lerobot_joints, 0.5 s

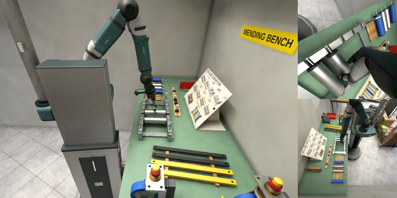R joints 78 33 138 -9 -80, 106 -360 74, -55 -27 -79, 84 -15 -53, 20, tips 14 22 124, 14 70 125, 7 44 63. Torso joints 750. Base. Camera -685 -222 654, 85 -10 -52, -10 -99 2
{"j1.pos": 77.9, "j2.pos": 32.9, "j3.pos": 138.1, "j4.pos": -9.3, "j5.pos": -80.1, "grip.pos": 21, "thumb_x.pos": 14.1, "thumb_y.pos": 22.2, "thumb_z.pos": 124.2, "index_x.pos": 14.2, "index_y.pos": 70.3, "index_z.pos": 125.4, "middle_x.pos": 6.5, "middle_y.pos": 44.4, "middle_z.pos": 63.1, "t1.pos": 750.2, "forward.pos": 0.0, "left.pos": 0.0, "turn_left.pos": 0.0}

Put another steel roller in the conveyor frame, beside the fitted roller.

{"j1.pos": 77.9, "j2.pos": 36.7, "j3.pos": 136.9, "j4.pos": -11.8, "j5.pos": -80.1, "grip.pos": 5, "thumb_x.pos": 15.4, "thumb_y.pos": 46.1, "thumb_z.pos": 117.3, "index_x.pos": 18.2, "index_y.pos": 45.3, "index_z.pos": 117.5, "middle_x.pos": 6.6, "middle_y.pos": 44.5, "middle_z.pos": 63.0, "t1.pos": 750.3, "forward.pos": 0.0, "left.pos": 0.0, "turn_left.pos": 0.0}
